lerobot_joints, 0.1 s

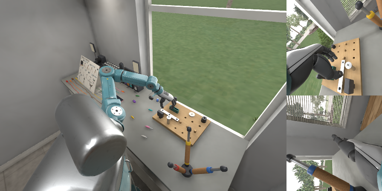R joints 46 13 -83 80 111 43 62, 547 83 93, 45 79 42, 85 -23 -47, 33, tips 66 97 77, 27 141 99, 4 148 107. L joints 73 119 -72 124 91 -42 10, 350 500 187, 0 0 -100, -100 0 0, 46, tips 15 -17 124, 23 -77 125, 6 -77 125. Torso joints 275. Base. Camera 286 -167 863, -11 75 -65, 99 9 -6
{"right_j1.pos": 46.0, "right_j2.pos": 13.1, "right_j3.pos": -82.7, "right_j4.pos": 80.2, "right_j5.pos": 110.5, "right_j6.pos": 43.1, "right_j7.pos": 62.2, "right_grip.pos": 34, "right_thumb_x.pos": 66.4, "right_thumb_y.pos": 97.0, "right_thumb_z.pos": 77.3, "right_index_x.pos": 26.7, "right_index_y.pos": 141.1, "right_index_z.pos": 99.1, "right_middle_x.pos": 4.4, "right_middle_y.pos": 148.0, "right_middle_z.pos": 107.3, "left_j1.pos": 72.5, "left_j2.pos": 118.6, "left_j3.pos": -72.5, "left_j4.pos": 124.0, "left_j5.pos": 91.0, "left_j6.pos": -41.5, "left_j7.pos": 9.9, "left_grip.pos": 48, "left_thumb_x.pos": 15.2, "left_thumb_y.pos": -16.5, "left_thumb_z.pos": 124.2, "left_index_x.pos": 23.4, "left_index_y.pos": -77.1, "left_index_z.pos": 125.2, "left_middle_x.pos": 6.2, "left_middle_y.pos": -77.4, "left_middle_z.pos": 124.8, "t1.pos": 274.6, "forward.pos": 0.0, "left.pos": 0.0, "turn_left.pos": 0.0}

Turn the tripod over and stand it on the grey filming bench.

{"right_j1.pos": 46.0, "right_j2.pos": 13.1, "right_j3.pos": -82.7, "right_j4.pos": 80.2, "right_j5.pos": 110.5, "right_j6.pos": 43.1, "right_j7.pos": 62.1, "right_grip.pos": 27, "right_thumb_x.pos": 57.3, "right_thumb_y.pos": 102.0, "right_thumb_z.pos": 76.3, "right_index_x.pos": 25.7, "right_index_y.pos": 133.1, "right_index_z.pos": 105.1, "right_middle_x.pos": 4.4, "right_middle_y.pos": 147.0, "right_middle_z.pos": 107.3, "left_j1.pos": 72.5, "left_j2.pos": 118.6, "left_j3.pos": -72.5, "left_j4.pos": 124.0, "left_j5.pos": 91.0, "left_j6.pos": -41.5, "left_j7.pos": 9.9, "left_grip.pos": 48, "left_thumb_x.pos": 15.4, "left_thumb_y.pos": -16.1, "left_thumb_z.pos": 124.3, "left_index_x.pos": 23.4, "left_index_y.pos": -77.2, "left_index_z.pos": 125.1, "left_middle_x.pos": 6.2, "left_middle_y.pos": -77.4, "left_middle_z.pos": 124.7, "t1.pos": 274.7, "forward.pos": 0.0, "left.pos": 0.0, "turn_left.pos": 0.0}
